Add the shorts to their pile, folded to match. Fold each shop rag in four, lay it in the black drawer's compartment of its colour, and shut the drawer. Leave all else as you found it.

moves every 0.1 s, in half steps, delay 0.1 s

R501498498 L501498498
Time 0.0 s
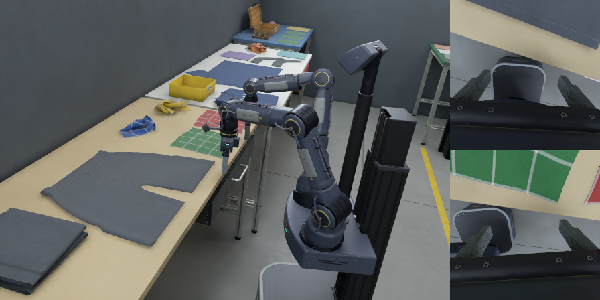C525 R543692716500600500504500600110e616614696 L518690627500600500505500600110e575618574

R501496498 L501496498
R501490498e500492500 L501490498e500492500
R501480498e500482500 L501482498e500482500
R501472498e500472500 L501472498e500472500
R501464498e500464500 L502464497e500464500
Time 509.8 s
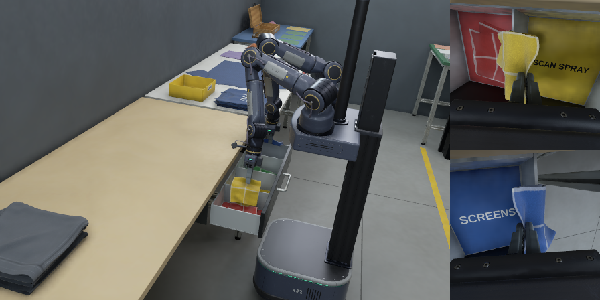C525 R580727774507597523528476593003e558595750 L546727660493597477527524593003e543605714

R496528479 L507528521
R495528481 L507528521e503524510
R495530481497500500500 L509530520503500500500e494522498
R496528479493500502500 L509528520507500498500e489516491
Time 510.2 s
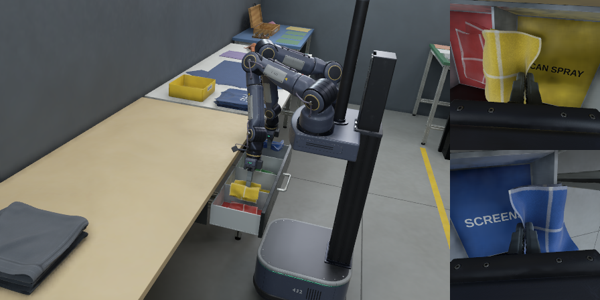C525 R579733770507597524528475593003e557602746 L547733664493597477527524593003e543610717

R496528479490500503500 L508528522507500498500e489518489
R495528478492500504500 L507528521507500498500e491518493
R493528477492502504500 L507528523508500499500
R493526474490500503500 L509526525510500497500
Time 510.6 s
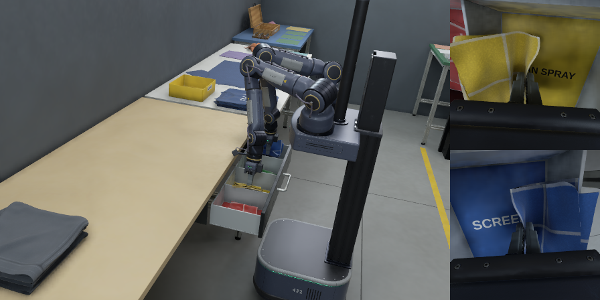C525 R578739766505598518528481594003e555607752 L549739668495598482528519594003e542614715

R494520475490500503500 L510520526510500497500
R494516475493500502500 L510516523508500496500
R496512479493500502500 L508512519507500498500
R497510485494500501500 L504510514506500499500
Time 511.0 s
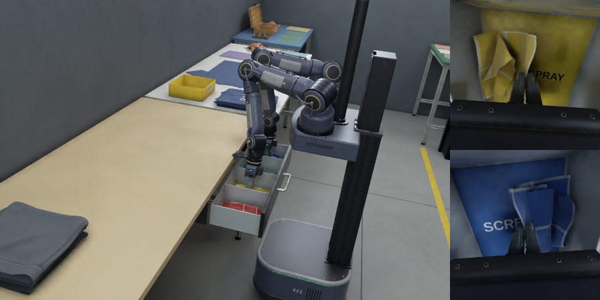C525 R576743761503599513528487595003e555610755 L550743673497599487528513595003e540616714

R499506492 L504504511
hold
hold
L501500498
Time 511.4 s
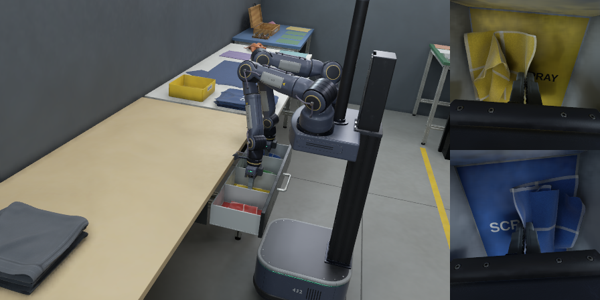C525 R576745759503599510528489595003e554611756 L551745675497599490528511595003e540616714

hold
hold
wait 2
R502488501499500502500 L501488498
R502476501496500502500 L501476498503500500500
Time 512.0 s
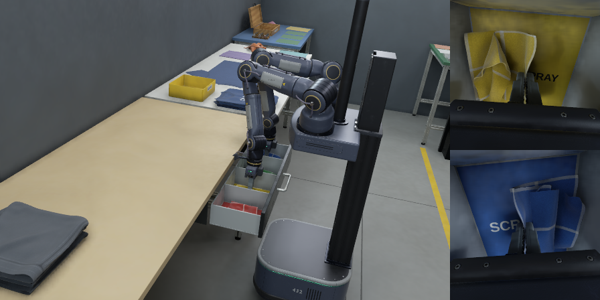C525 R576745759503599510528489595003e554611756 L551745675497599490528511595003e540617713

R502466504496500502500 L500464497504500498500
R502460504496500502500 L501460496504498498500
R502454504496500502500 L499456494506498499500
R503452505493500502500 L499452494507500498500
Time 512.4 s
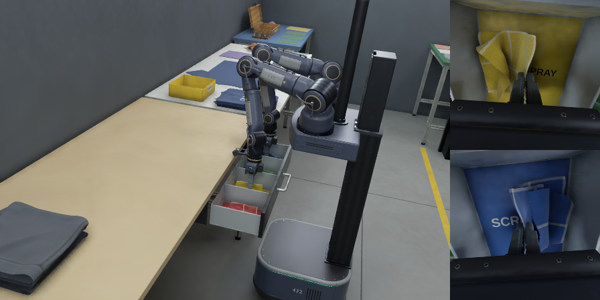C525 R576737760502600507528492596003e556602762 L551738674498600492528508596003e538607708

R505454507 L499452492
R505454509496500502500 L500452490504500498500e497446465
R504454511496500502500 L499454489
R506454512 L497454488503500500500
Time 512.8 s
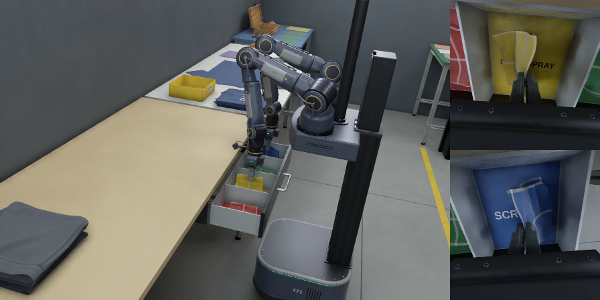C525 R576728761500600504528496596003e559592768 L550728673499600496528504596003e537596700

R504452514497500500500 L497452488503500500500
R506452512497500500500 L498452486504500498500
R506454512497500500500 L498456486504500498500
R507456513497500500500 L497456485
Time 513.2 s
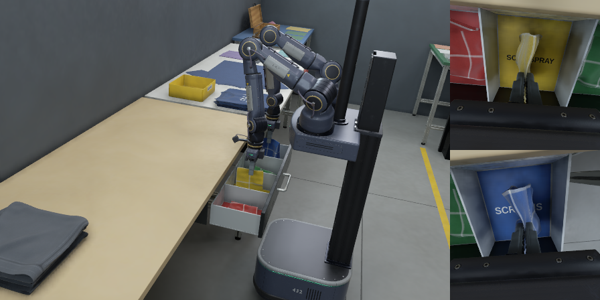C525 R577718764500600502528498596003e564582771 L549718670500600498528502596003e538583689

R506456518497502500500 L496456482503500500500
R508460522 L496458479
R507462526499500502500 L494462472
R511462531 L492464471
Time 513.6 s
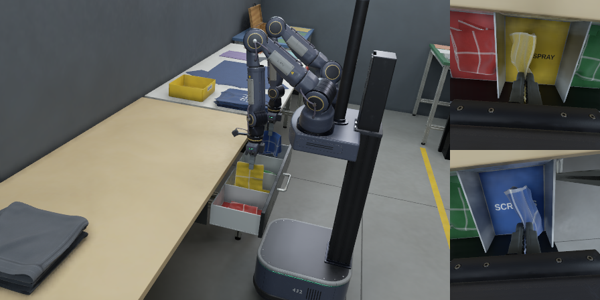C525 R578710768500600500529500596003e571572775 L548710666500600500528500596003e541573675

R512464533 L494464469
R512466533 L492466468
R511474534 L491474463
R512482540501500498500 L489482459499500502500
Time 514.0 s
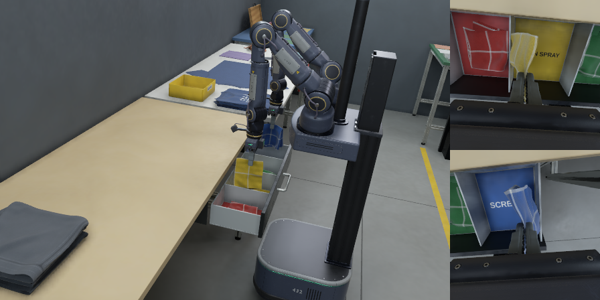C525 R580702775499600500529501596003e578565779 L546703659500600500528500596003e546565658

R515492542504500498500 L489490459497500500500
R514496547 L488496457497500500500
R517498544503500500500 L489500456497498500500
R515500540503500500500 L491500460
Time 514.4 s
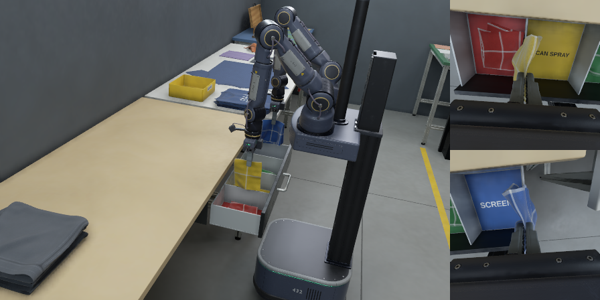C525 R583701784500600501528499596003e581564785 L543701650500600498528502596003e550565646

R511500531 L492498471496500502500
R509500525503500500500 L493498477
R506500515 L497498488
hold
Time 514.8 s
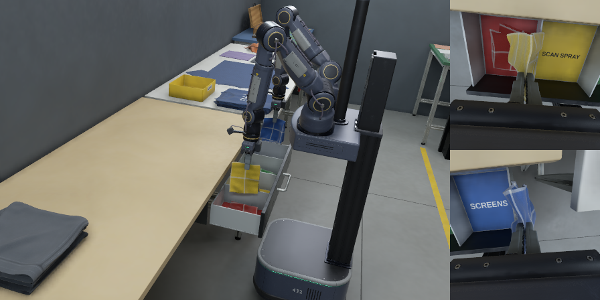C525 R585701789500600503528497596003e582564787 L542701645499600496528504596003e550565643

hold
hold
hold
hold
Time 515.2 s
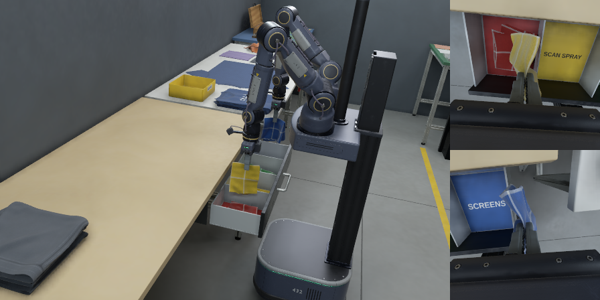C525 R585701790500600503528497596003e582564787 L541701644499600496528504596003e551565642

L503500502
hold
hold
hold
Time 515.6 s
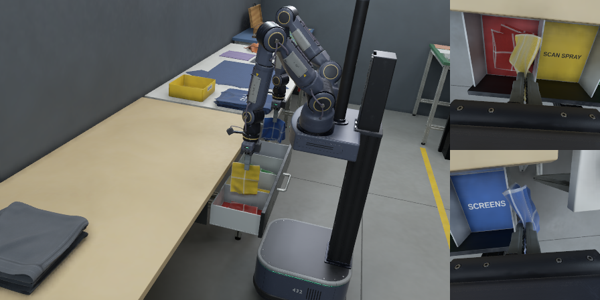C525 R585701790500600503528497596003e582564787 L542701645499600496528504596003e550565643

hold
hold
hold
hold
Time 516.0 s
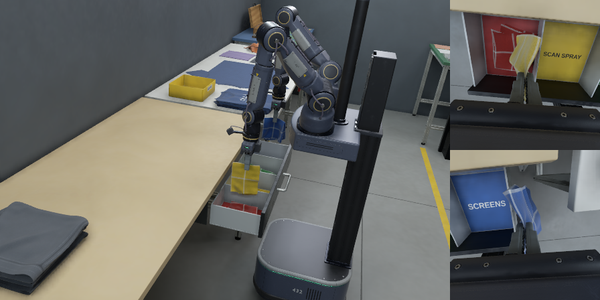C525 R585701790500600503528497596003e582564787 L542701645499600496528504596003e550565643

hold
hold
hold
hold
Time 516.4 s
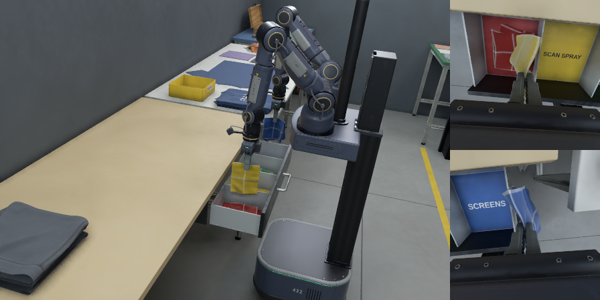C525 R585701790500600503528497596003e582564787 L542701645499600496528504596003e550565643

hold
hold
hold
hold
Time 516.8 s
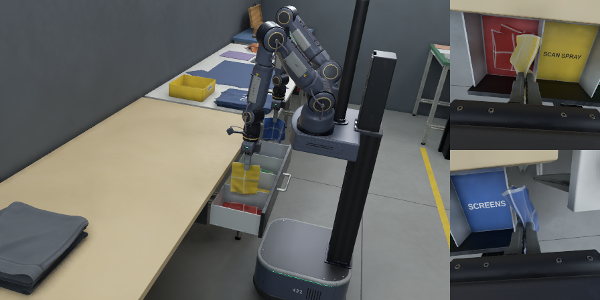C525 R585701790500600503528497596003e582564787 L542701645499600496528504596003e550565643

hold
hold
hold
hold
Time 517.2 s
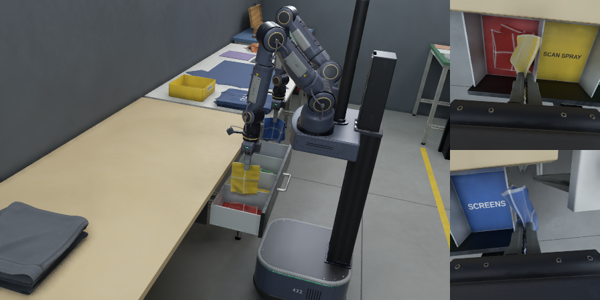C525 R585701790500600503528497596003e582564787 L542701645499600496528504596003e550565643

hold
hold
hold
hold
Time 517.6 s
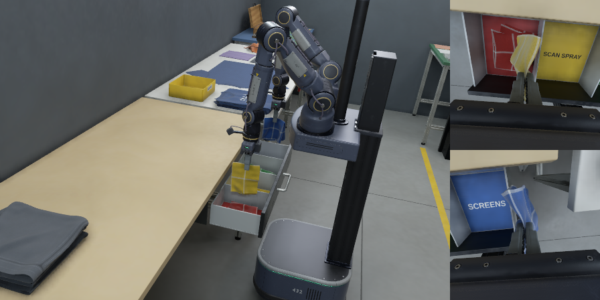C525 R585701790500600503528497596003e582564787 L542701645499600496528504596003e550565643

hold
hold
hold
hold
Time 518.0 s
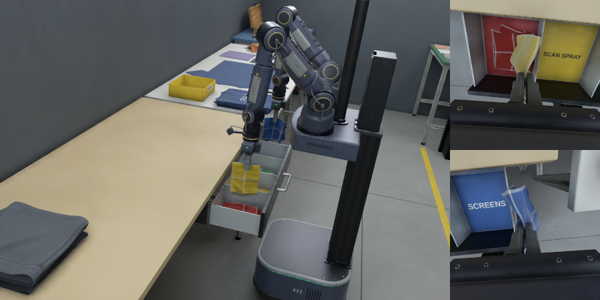C525 R585701790500600503528497596003e582564787 L542701645499600496528504596003e550565643

hold
Le498500506
Le496500515
Le495500516
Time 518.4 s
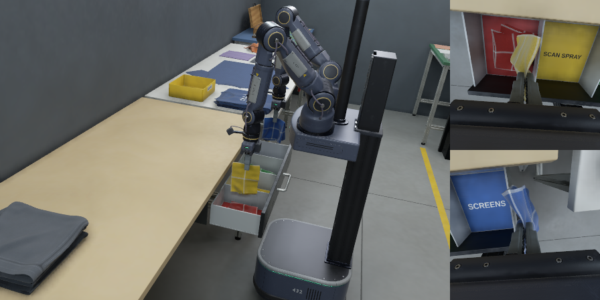C525 R585701790500600503528497596003e582564787 L542701645499600496528504596003e550565644

Le495500516
Le494500513
L503500500
R502506501 L502506497
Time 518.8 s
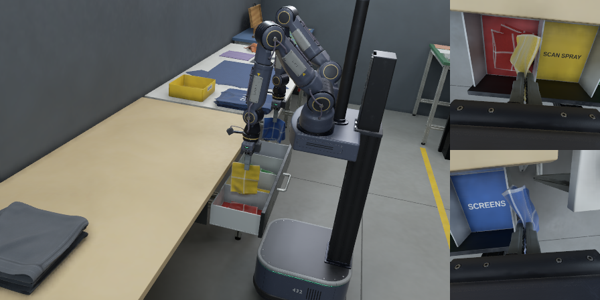C525 R585701790500600503528497596003e582564787 L542701645499600496528504596003e549565647

R502514504 L501514496
R502524507503502500500 L498522493499500502500
R504528508504502498500 L499526492
R505530507504500498500 L499530492496500502500
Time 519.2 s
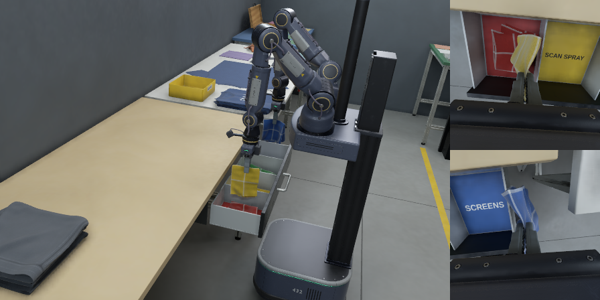C525 R585705791501600505529495596003e579569789 L541706643499600496528505596003e545569648

R505528504504500498500 L502530494496500502500
R501526498504500498500 L503526505496500502500e471530540
R499522489507500498500 L506520512493500502500e475528554
R495518481508500499500 L508516519490500503500e476526573
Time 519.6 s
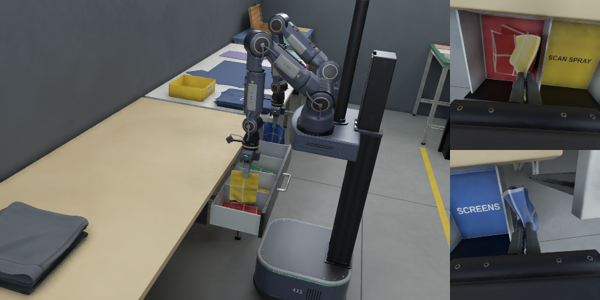C525 R585711791503600507529492595003e574574789 L541711643498600493528507596003e540574654

R494516475508500499500 L507516523490500503500e479528585
R494516475508500499500 L509516525492500504500
R495516473510500497500 L510514526492500504500
R494514475510500497500 L510514526490500503500
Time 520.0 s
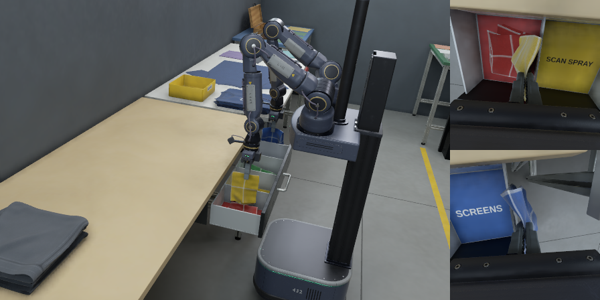C525 R584714786504599514528486595003e568579779 L543714648496599487528514595003e536580670

R493514474510500497500 L509514525490500503500
R494516475507500498500 L509516525492500504500
R495516473507500498500 L510516526493500502500
R494518475 L510518526494500501500
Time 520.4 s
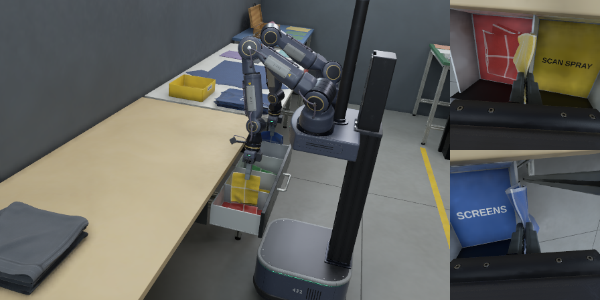C525 R582718781506598520528479594003e563583764 L544718653494598480528521594003e535586686

R494518475504500498500 L509518525496500502500
R494518475504500498500 L509518527496500502500
R493516474506500499500 L509516527496500502500
R494518475 L510518526496500502500
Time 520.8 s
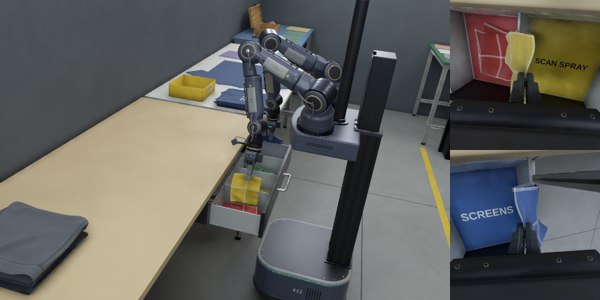C525 R581721776507597523528476593003e561588752 L546722659493597477527524593003e537592698

R493518474504500498500 L509518525496500502500
R494518475 L509518525
R494518475 L509518525
R495522473 L510520526
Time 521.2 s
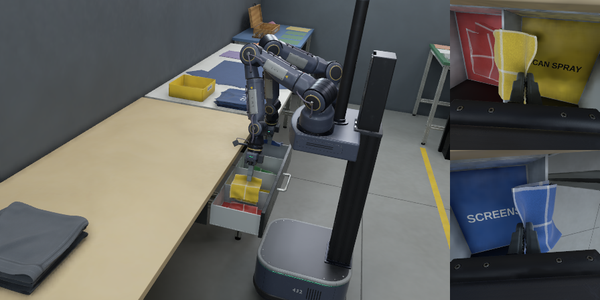C525 R579726770508596526527473592003e561594739 L548726664492597475527526593003e541598709

R494522475499500502500 L509520527
R493522474496500502500 L510522526503500500500e499516507
R494522475 L509522525504500498500e492514497
R494522475496502502500 L507522523504500498500e494516498
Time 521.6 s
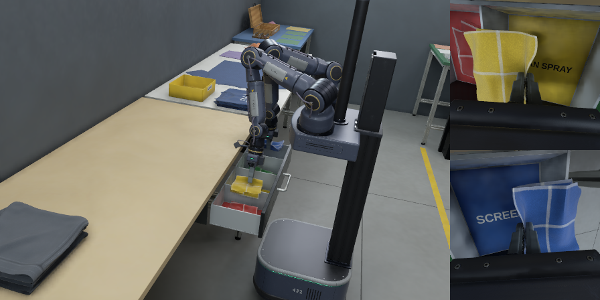C525 R577730765507597524527475593003e561597736 L549730669493597476527525593003e542601712

R496522476496500502500 L507522523506500499500e494518498
R495524478492500504500 L508524522508500499500
R495526481489500504500 L508526522510500497500
R495526481489500504500 L508526519510500497500
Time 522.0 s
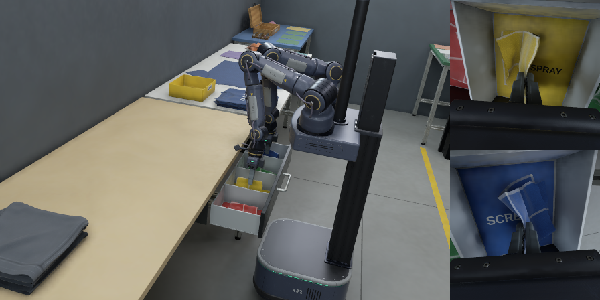C525 R576735760506598520528479594003e560601736 L550735674494598481528520594003e540605711

R497522485490500503500 L506522518510500497500
R498516486493500502500 L506516512507500498500
R497512490494500501500 L505512509507500498500
R499506494
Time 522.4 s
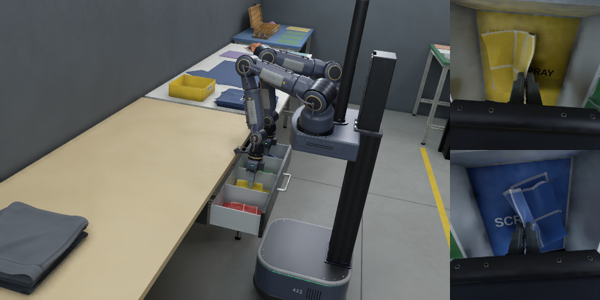C525 R575740757504599514528485595003e557605745 L551740677496599486528515595003e537608707

L502502501
hold
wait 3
R501502498499500502500 L502500501
R501506496 L502504504
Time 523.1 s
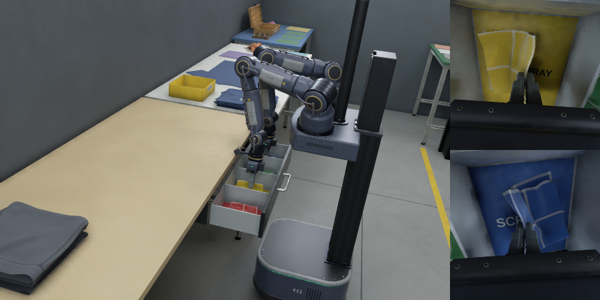C525 R575740757505599513528486595003e557606745 L552740677496599488528513595003e536609705

R499508494499500502500 L504506508
R499508492499500502500 L504508508
R499508492 L504508508501500498500
R499510492496500502500 L504508508503500500500
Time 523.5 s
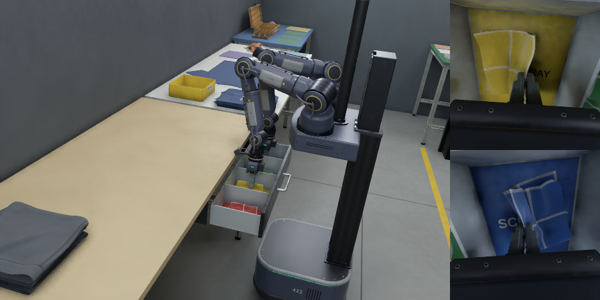C525 R575742756504599512528487595003e556607746 L552742679496599488528513595003e536610707

R499508492 L504508508503500500500
R498508493 L504508508503500500500
R499508492499500502500 L504508508
R499508492496500502500 L504508508503500500500
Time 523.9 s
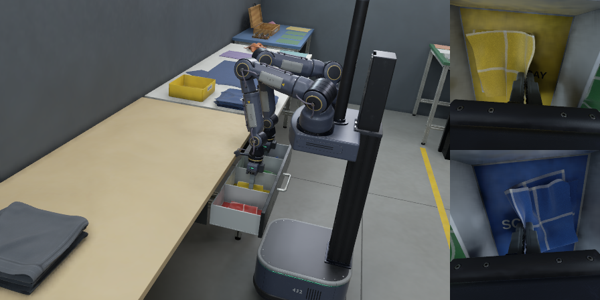C525 R574744754503599511528489595003e556609747 L552744680497599489528511595003e536612706

R499508492 L503508510504500498500
R497508490496500502500 L504506508504500498500
R497508490496500502500 L504506508504500498500
R501506493496500502500 L504506508504500501500
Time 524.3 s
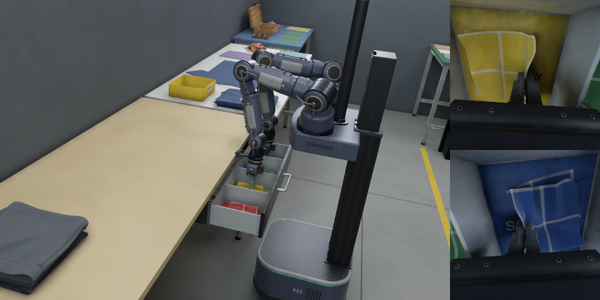C525 R573746752502600508528492596003e555611750 L553746682498600492529508595003e535614704

R501504496 L502504507503500500500
R502502497497500500500 L502502504
L502500501
hold
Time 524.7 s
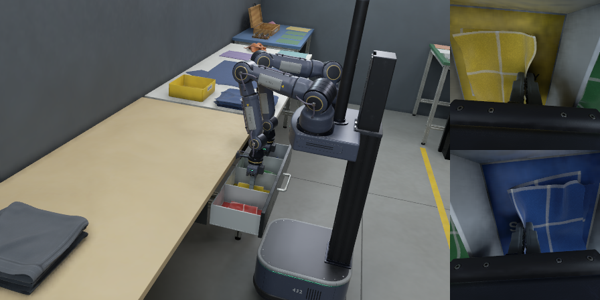C525 R573747751501600506528494596003e554612752 L553747683498600493529507596003e534614704

hold
hold
R500500500500500500515 L502498501500500500515
hold
hold
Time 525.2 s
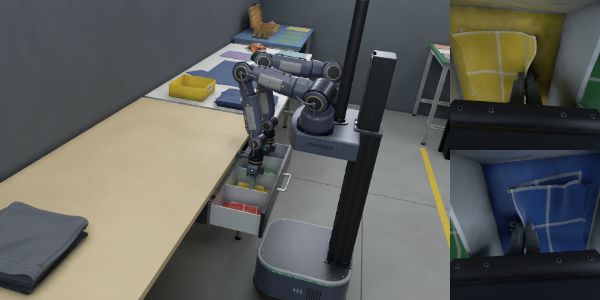C525 R573747751501600506528494596003e554612752 L553746683499600493529507596003e534614704

R503498500
hold
hold
hold
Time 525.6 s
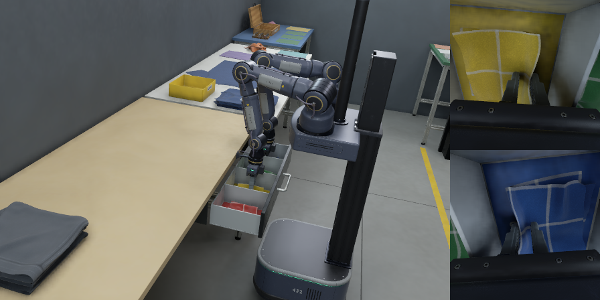C525 R573747751501600506528494596018e554612752 L553746683499600493529507596018e534614704

hold
R499494494499502502500 L502494504503500500500
R497488490496502502500 L504490508506500499500
R497480490494500501500 L504482508507498501500
R498474493 L505476507506498499500
R499470494496500502500 L503470505506500499500
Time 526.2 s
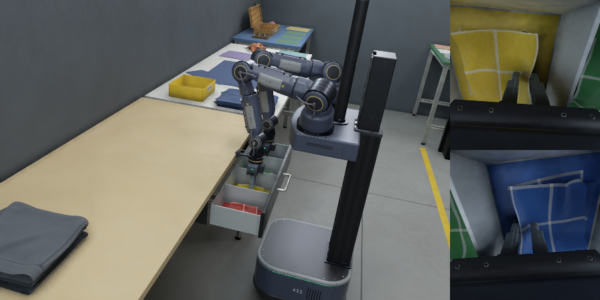C525 R573745749501600504529496596018e554610754 L553745685499600496528504596018e533612701

R501468496496500502500 L503468505
R501466498496500502500 L502466501503500500500
R502466501497500500503 L501466498503500500503
R502468504 L501468496
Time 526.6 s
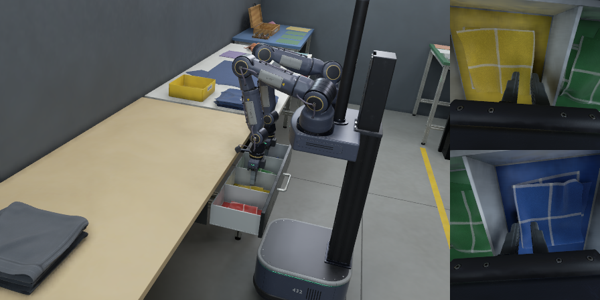C525 R572737749500600501529500596018e556602757 L554737685499600500528501596018e533604697

R503468505500500500505 L499468494500500500505
R504468508 L498466493
R505468509500500500510 L499466492500500500505
R506468512 L499468489
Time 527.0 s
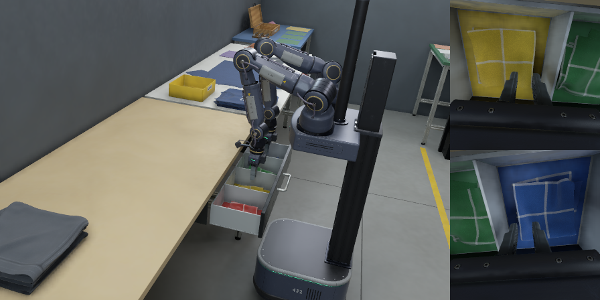C525 R573731750500600500529500596028e558595758 L553731684499600500528500596028e534596694

R504470514500500500505 L498472486500500500505
R506472515 L497472485
R506472515500500500505 L497470485500500500505
R506470515 L497468485
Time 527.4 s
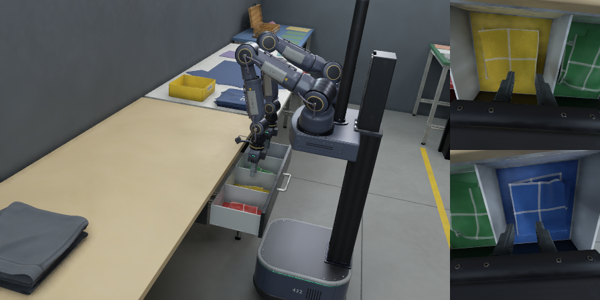C525 R573725752500600500529500596033e560590760 L553726682499600500528500596033e534592691

R506470515500500500505 L497470485500500500506
R506472515 L497472485
R506472515500500500504 L498472486500500500504
R506472512 L497472488
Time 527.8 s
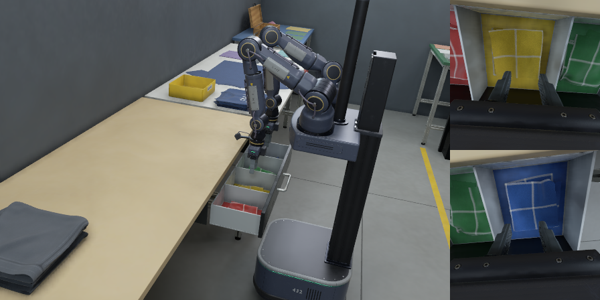C525 R574719755500600500529500596043e563584762 L552719679499600500528500596044e536585686

R506474512 L499474489
R504480511 L499480489
R504486508 L499486492
hold
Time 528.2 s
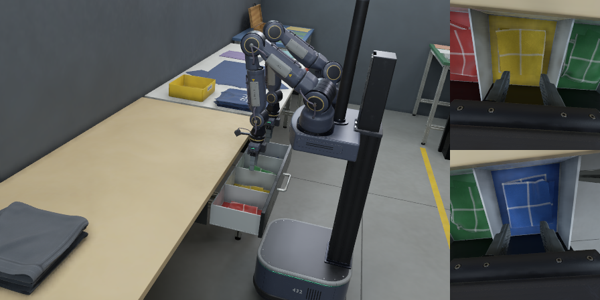C525 R575714758500600500529500596047e566578764 L551715676499600500528500596048e538579682

R502496501500500500503 L501496498500500500503
hold
hold
hold
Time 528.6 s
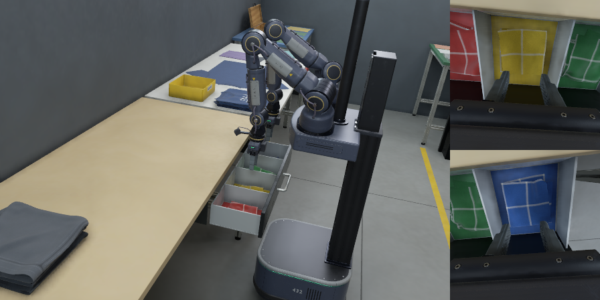C525 R575713758500600500529500596047e566577764 L551714676500600500528500596051e539578681

hold
hold
hold
R502496501 L500496487500500500497
R500490503 L498494473500500503493
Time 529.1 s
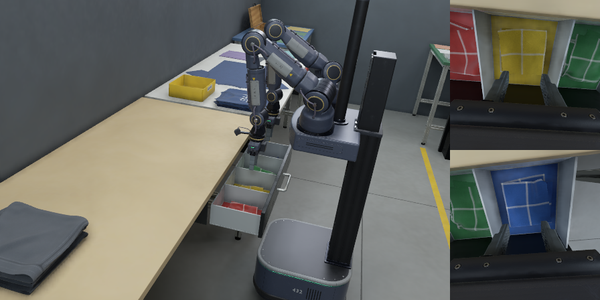C525 R575713758500600500529500596050e566577764 L551714675500600500528500596051e538578680

R500484503 L499494459
R502480504 L498492450501500506494
R502478504 L495490442501500506500
R501476506 L496490441501500506496
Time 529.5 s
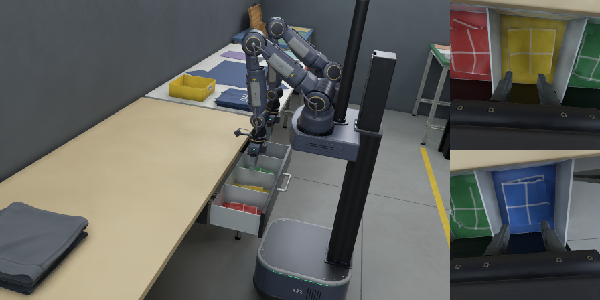C525 R575710759500600500529500596050e569573763 L550712667497600501528500596040e538577670

R501478506 L496490441502500504500
R501478506 L496490441501500506496
R502478507 L496490438501500506500
R499476507 L496492441501500506495
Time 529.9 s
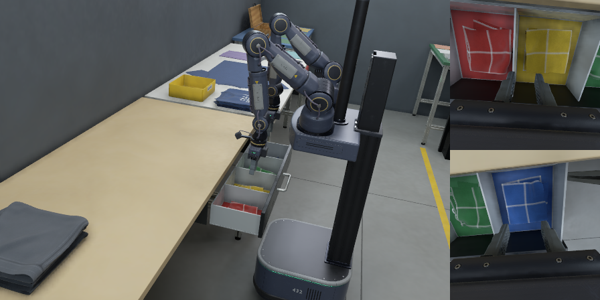C525 R575706760500600500529500596050e573568762 L549710654493600502529500596032e539575655

R501476506 L496490441502500507500
R501476506 L496490441501500506496
R502478507 L496490441502500504500
R501478508 L497490442502500504496
